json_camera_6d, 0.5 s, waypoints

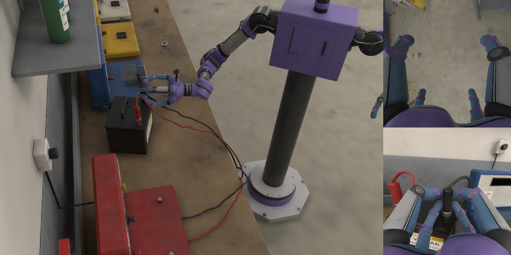R -215 -169 1750, -99 2 -12, -12 -4 99, 34, tips 0 -27 178, 24 6 178, 2 27 178, -26 -3 178. L 807 -41 1458, -4 99 15, -95 -8 30, 195, tips 0 110 179, 110 0 179, 0 -110 179, -110 0 179. Camera 1355, 3 -71 -70
{"right": {"position": [-0.215, -0.169, 1.750], "rotation": [-0.014, -0.999, -0.039, -0.116, -0.037, 0.993], "gripper": 0.034, "thumb": [0.000, -0.027, 0.178], "index": [0.024, 0.006, 0.178], "middle": [0.002, 0.027, 0.178], "ring": [-0.026, -0.003, 0.178]}, "left": {"position": [0.807, -0.041, 1.458], "rotation": [-0.306, 0.129, -0.943, -0.951, -0.082, 0.298], "gripper": 0.195, "thumb": [0.000, 0.110, 0.179], "index": [0.110, 0.000, 0.179], "middle": [0.000, -0.110, 0.179], "ring": [-0.110, 0.000, 0.179]}}

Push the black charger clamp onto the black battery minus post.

{"right": {"position": [-0.217, -0.167, 1.752], "rotation": [-0.019, -0.999, -0.038, -0.111, -0.036, 0.993], "gripper": 0.048, "thumb": [0.000, -0.033, 0.179], "index": [0.035, 0.000, 0.179], "middle": [-0.001, 0.035, 0.179], "ring": [-0.033, 0.000, 0.179]}, "left": {"position": [0.807, -0.041, 1.458], "rotation": [-0.306, 0.129, -0.943, -0.951, -0.081, 0.298], "gripper": 0.195, "thumb": [0.000, 0.110, 0.179], "index": [0.110, 0.000, 0.179], "middle": [0.000, -0.110, 0.179], "ring": [-0.110, 0.000, 0.179]}}
